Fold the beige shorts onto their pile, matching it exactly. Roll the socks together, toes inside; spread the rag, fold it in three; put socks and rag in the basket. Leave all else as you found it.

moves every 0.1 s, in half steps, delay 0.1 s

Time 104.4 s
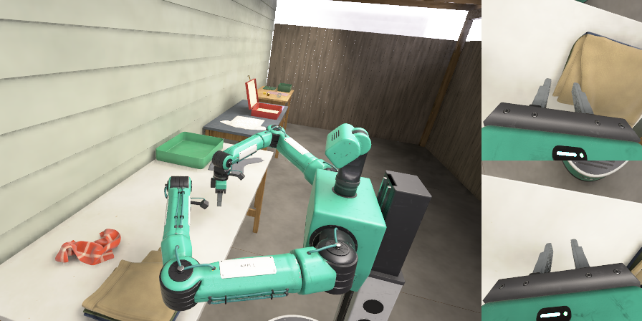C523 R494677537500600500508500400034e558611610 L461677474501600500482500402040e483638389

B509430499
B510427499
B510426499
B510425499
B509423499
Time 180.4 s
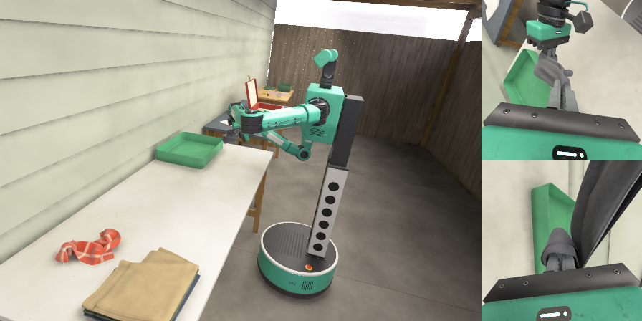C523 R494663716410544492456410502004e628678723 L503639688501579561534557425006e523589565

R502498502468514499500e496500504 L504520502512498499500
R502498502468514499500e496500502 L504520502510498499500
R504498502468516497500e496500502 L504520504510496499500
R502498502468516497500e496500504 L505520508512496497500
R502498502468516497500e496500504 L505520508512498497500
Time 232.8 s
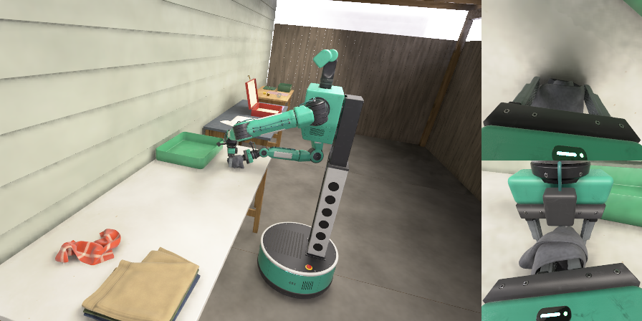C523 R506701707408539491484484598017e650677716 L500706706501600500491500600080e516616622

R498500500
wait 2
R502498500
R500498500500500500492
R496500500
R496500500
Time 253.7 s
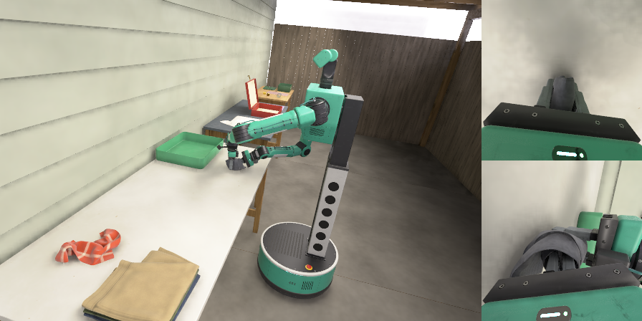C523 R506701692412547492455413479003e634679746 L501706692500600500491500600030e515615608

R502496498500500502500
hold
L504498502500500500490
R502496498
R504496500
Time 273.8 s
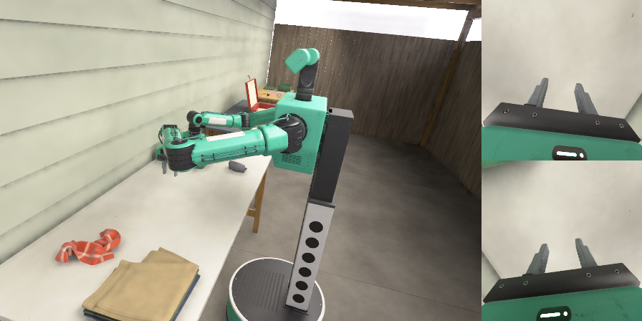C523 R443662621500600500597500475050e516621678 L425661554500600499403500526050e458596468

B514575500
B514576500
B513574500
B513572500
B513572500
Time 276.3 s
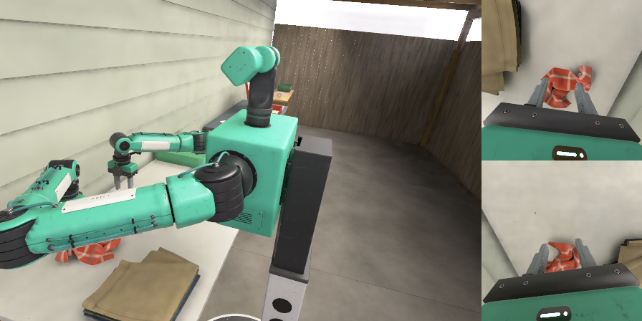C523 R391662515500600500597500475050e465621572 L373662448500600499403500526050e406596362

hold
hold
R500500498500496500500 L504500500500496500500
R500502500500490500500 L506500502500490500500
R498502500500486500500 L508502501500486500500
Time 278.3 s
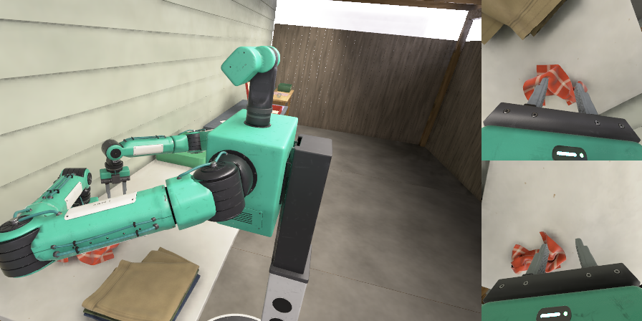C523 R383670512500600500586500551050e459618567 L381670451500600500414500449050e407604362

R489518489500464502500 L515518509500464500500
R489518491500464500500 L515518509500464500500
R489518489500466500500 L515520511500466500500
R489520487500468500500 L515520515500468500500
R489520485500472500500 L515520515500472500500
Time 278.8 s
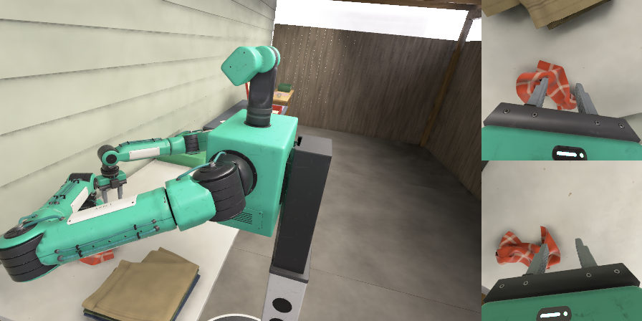C523 R379676509500600500565500576050e456618563 L384676453500600500434500425050e408609365

R489522485500474500500 L515522515500474500500
R491522483500476502500 L515522515500476500500
R491522483500478502500 L515524517500478500500e499514518
R491522483500478500500 L513524517500478502500
R491522483500478500500 L511522517500478502500
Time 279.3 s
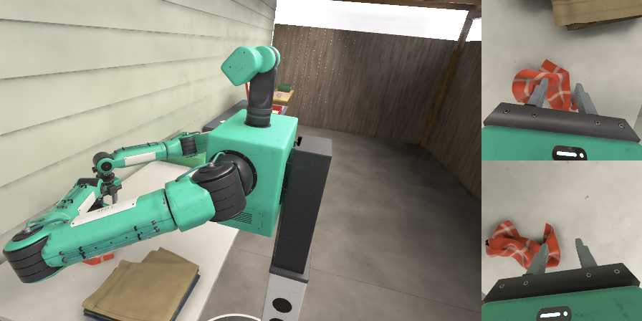C523 R376682505500600500547500588050e453620557 L387682458500600500453500412050e408613368

R491522485500478500500 L513522515500478500500
R491522485500480502500 L513520515500480500500
R493520485500482502500 L513520515500480500500
R493518485500482500500 L511520515500482500500
R493516487500484500500 L511518513500484500500
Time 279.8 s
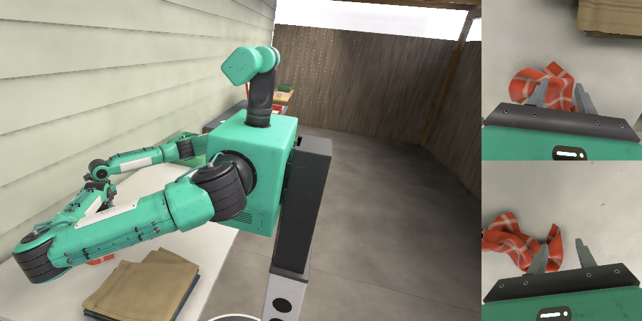C523 R373688501500600500530500595050e451621552 L390688461500600500470500405050e409618372

R495516488500484500500 L511516513500486500500
R497514488500486500500 L509514511500488500500
R497512488500488500500 L507512511500488500500
R495510492500490502500 L507510507500490500500
R498508494498492502500 L507506507500492500500
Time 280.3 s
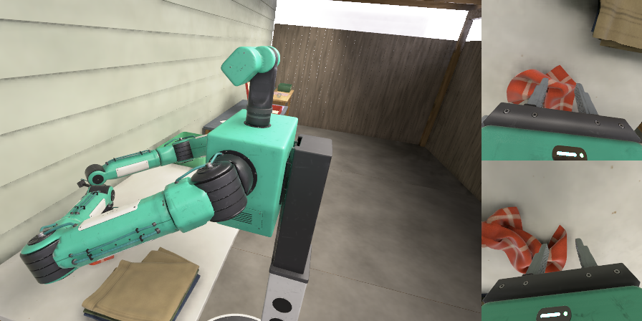C523 R371692498500600500519500598050e450622547 L392692464500600500481500402050e410621375

R500502496 L504504504
R502498498500498500500
L502498500
hold
R502498502500500500497
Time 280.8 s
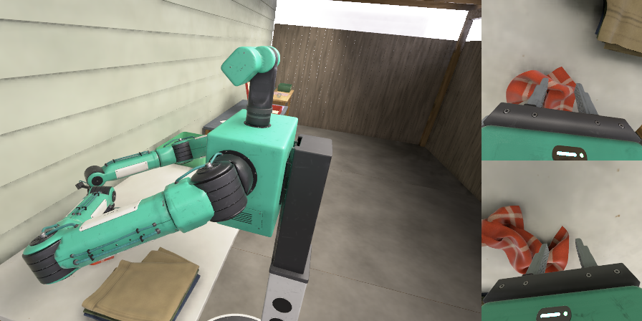C523 R371693497500600500516500599050e450622547 L392693465500600500483500402050e410621376

R502502502 L502500500
R502504502500502500496 L502504500500500502497
R502508502 L504508500
R500510502 L504508500500502500500
R500512502 L504510500
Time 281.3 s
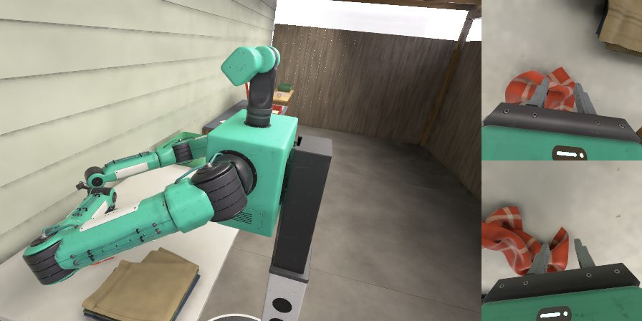C523 R371695498500600500517500598046e450623546 L392695465500600500482500402047e410622376

R498514502500500500496 L504512500500504500497
R498516502 L506516500
R500518502 L504516500
R500518502 L504518500502502502500e500504506
R500520502500500500496 L504520500502504502496
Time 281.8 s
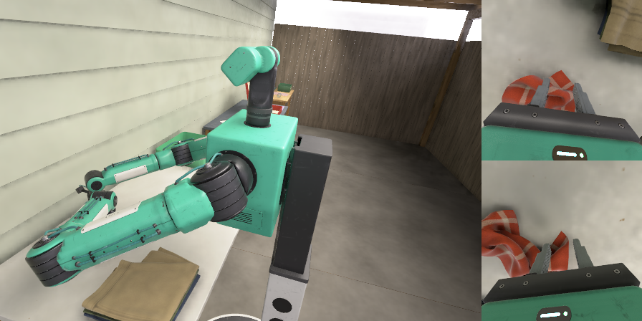C523 R370700498500600500517500599042e450625544 L393699465500600500480500402044e411624376

R500520502 L504522500
R500520502 L504522500500502500500
R500518502e497500486 L502520500
R504516500500500502500 L498518502
R506512500 L494514502
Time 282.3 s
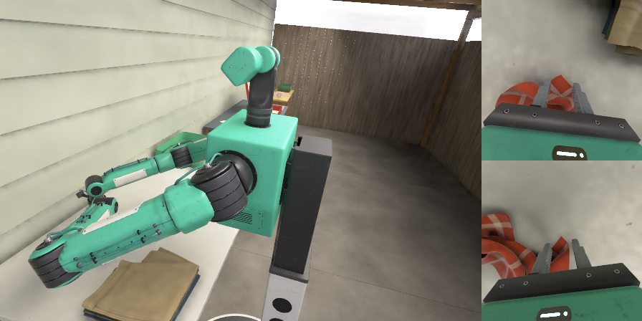C523 R369705498500600500517500599038e449626541 L393705465500600500478500402040e412626377

R510510499 L492508503
R508506499 L492504503
R508504499 L494502504
R506502500 L498502502
hold
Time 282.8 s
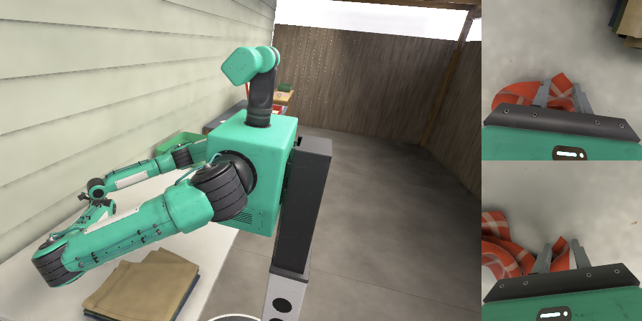C523 R371708498500600500517500598038e450627542 L391707465500600500478500402040e412627379

hold
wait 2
R502502500 L502502500
R502504500 L502504500
R504506500 L502506500
R504504500 L502504500
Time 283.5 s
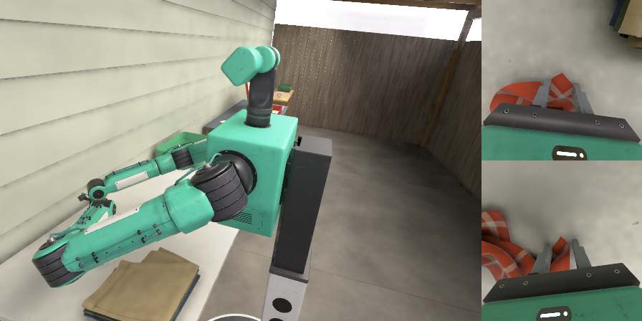C523 R371708498500600500517500598038e450628541 L391708465500600500478500402040e412627379

R502504502 L502504500
R502504502 L502504500
hold
hold
R502504500500500500495 L502504500500500500495
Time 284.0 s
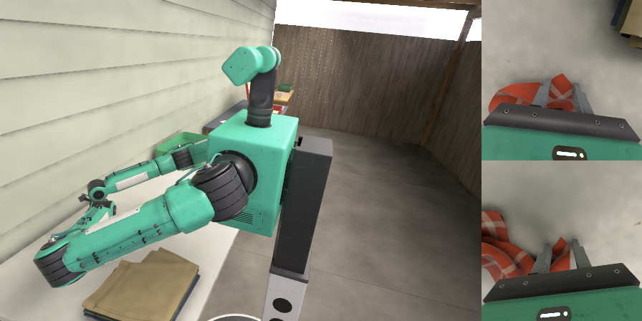C523 R371709498500600500517500599038e450628541 L391708465499600500478500402040e413627379

hold
hold
hold
hold
hold
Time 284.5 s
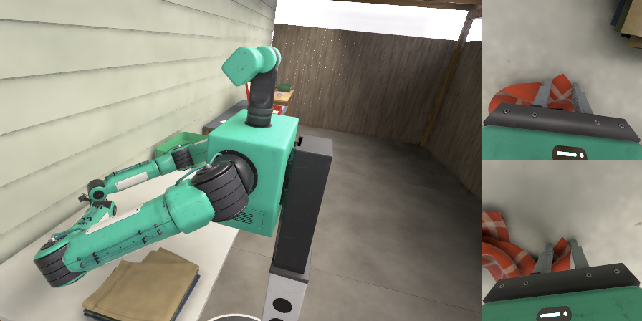C523 R371709498500600499517501599033e450628541 L391708465499600500478500402035e412627379

R504504502502500500495 L502504500500500498494
hold
L502504500500500500500
hold
R502506502500500500495 L502504500500500500495
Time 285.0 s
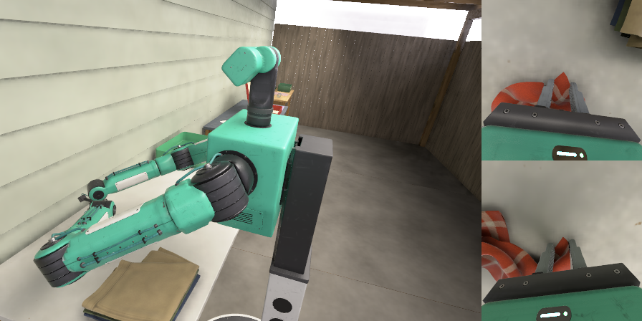C523 R371709498500600500517500599028e450628541 L391708465499600500478500402029e412627379

hold
R504504504502500500495 L502504500500500500495
hold
R502504502502500500496 L502504500500500500495
hold
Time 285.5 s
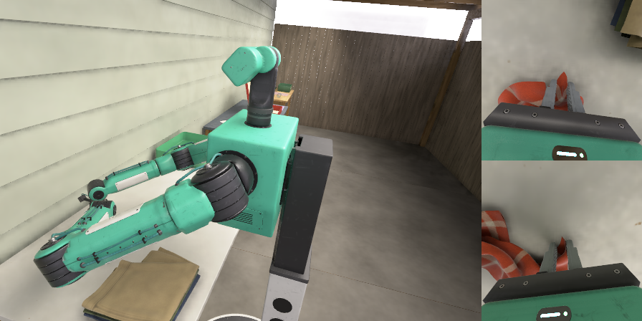C523 R371709498500600500517500599015e450628541 L391708465499600500478500402015e412627379

R502504502500500500495 L502504500500500500495
hold
R504506504500500500495 L502504500500500500495
R504504504502500500495 L502504500500500500495
hold
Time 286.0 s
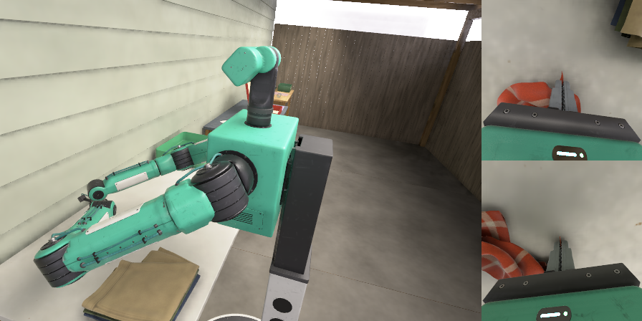C523 R371709498500600499517501599002e450628541 L391708465499600500478500402003e412628379

hold
R502506502 L502506500
hold
R502504502 L502504500
hold
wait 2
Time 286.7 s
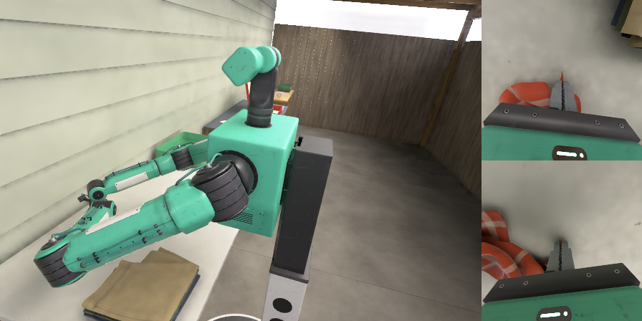C523 R371709498500600500517500599002e450628540 L391708465499600500478500402003e412628379

hold
hold
hold
hold
hold
L502506500
R502506502
L502504500
hold
R502504502
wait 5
L502506500
hold
R502506502 L502504500
hold
hold
R502504502
hold
L502506500
hold
L502504500
hold
R502506502
hold
R504504502
hold
hold
R502506502
hold
R502504502
hold
L502506500
hold
L502504500
R502506502
hold
hold
R502504502
hold
hold
R502490504500512500500 L502492498500502500500
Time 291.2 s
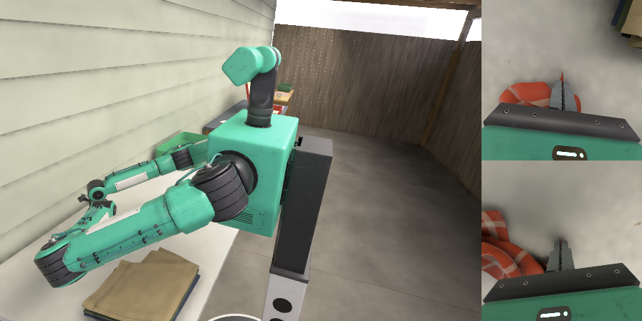C523 R371709498500600500517500599002e450628540 L391708465499600500478500402003e413628379

R502476506500522500500 L502478498500506498500
R502466506500526502500 L500466500500506498500
R502464506500528502500 L502462500500506500500
R504464506500528500500 L502464498500506500500
R502464506500526500500 L500466500500508500500
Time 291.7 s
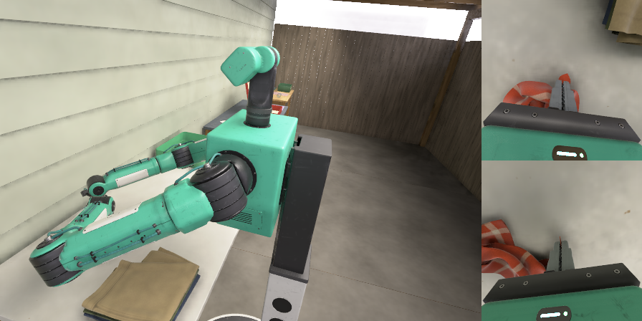C523 R371703499500600500536500593002e451626545 L390702465500600500474500404003e411624377

R502466506500526500500 L498468500500508500500
R503466508500528500500 L498468500500508500500
R505466508500528500500 L498466500500508500500
R505466508500528500500 L498466500500510500500
R507468509500528500500 L498470500500510500500
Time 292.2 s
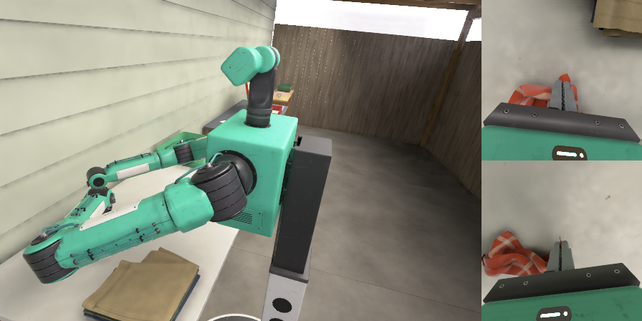C523 R371694501500600500558500581002e451624548 L389694465500600500467500406003e410621376

R507470509500530500500 L498470500500510500500e490480505
R507470511500528500500 L496470502500510500500
R507470509500528500500 L496470502500510500500
R509470511500528500500 L496472502500510500500
R509472511500528500500 L496470502500510500500
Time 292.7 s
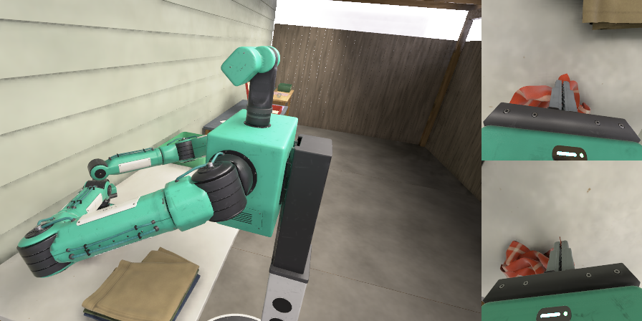C523 R372686503500600500577500564002e452623553 L388686465500600500458500409003e408616376

R509470511500528500500e501486514 L496472504498512500500
R509470511500528500500e503488514 L496472504498512500500
R509470513500528500500 L494472504500510500500
R511472513500530500500 L494472502500510500500
R511472511500528500500 L494472502500510500500
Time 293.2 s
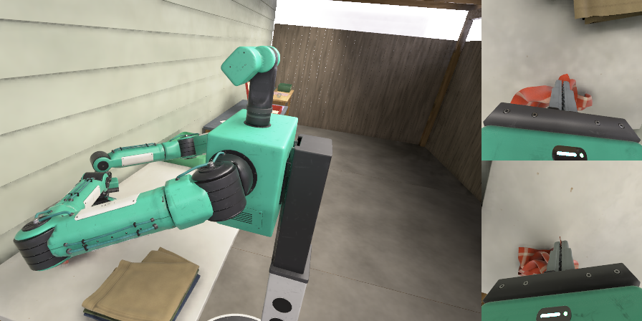C523 R374679507500600500591500542002e454621557 L386679466500600500449500414003e406612377

R511472513500528500500 L494472504500510500500
R511472513500528500500 L495472506500510500500
R511472513500528500500 L495474506500510500500
R511472513500528500500 L494474504500510500500
R511472515500528500500 L494472504500510500500
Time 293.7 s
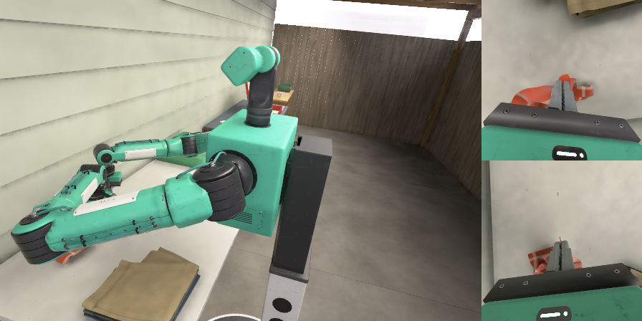C523 R376672510500600500599500517002e456620561 L385672468501600500441500419003e405609378

R511472513500528500500 L495472506500510500500
R513470513500528500500 L495472506500510500500
R513470511500528500500 L495472506500510502500
R513472513500528500500 L495470506500510502500
R513472513500528500500 L497470508500510500500e493480513
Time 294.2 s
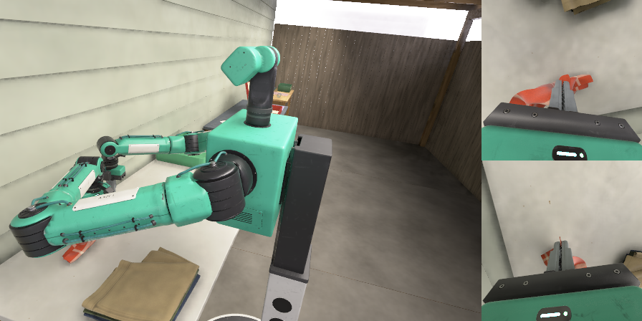C523 R379665514500600500600500491002e458619565 L383665469500600500434500425003e404605379

R513472513500528500500 L497472508500510500500
R511470511500528500500 L497472508500510500500
R511472511500528500500 L495472508500508500500
R513472513500528500500 L495470508500508500500
R513470513500528500500 L497470506500510500500
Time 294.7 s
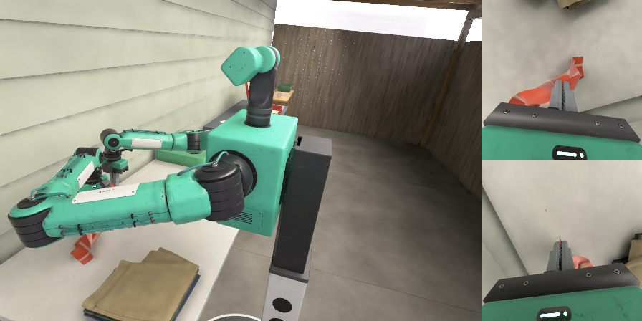C523 R381658517500600500594500466002e460618568 L381658472500600500428500430003e402601382

R513470513500526500500e501488510 L497470508500510500500
R513470511500526500500e501486510 L495472508500508500500
R513470513500528500500e501480514 L495472508500508500500
R513472511500528500500e499470518 L497470508500510500500
R513470511500528500500e500462522 L497468510500510500500
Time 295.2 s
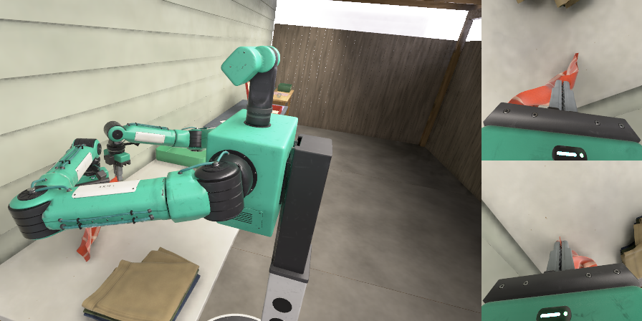C523 R384651520500600500583500444002e461614572 L379651474501600500423500437003e401597384

R513470511500528498500e502464520 L497470510500510502500
R513470511500528500500e501472514 L497470508500510502500
R513470511500526500500e503472516 L497470508500508500500
R513470511500526500500e503466518 L497470508500508500500
R513470513500528500500 L499472510500510500500
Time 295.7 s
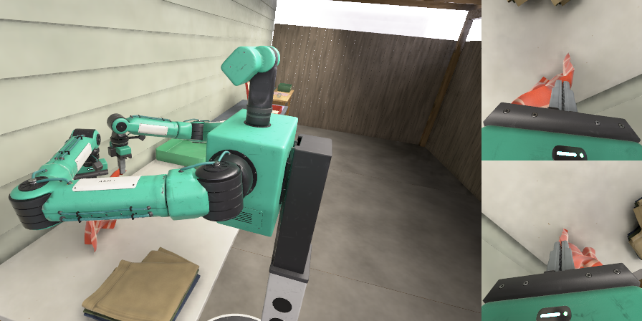C523 R387643524500600500566500425002e462605578 L378643477500600500417500444003e401593387

R513470513500528500500 L497470510500510500500
R513474509500526500500e503480510 L497472508500508500500
R508482505500516500500 L498480504
hold
hold
